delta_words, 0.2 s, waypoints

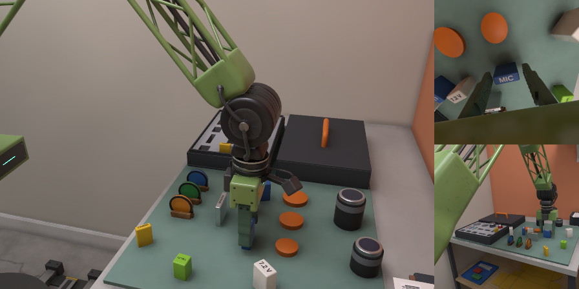R 55 473 584, 0 100 0, -27 0 -96, 60. Base. Camera 1332, 0 44 90, 100 1 0

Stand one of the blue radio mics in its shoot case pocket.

R right 0 close 38 B500500500
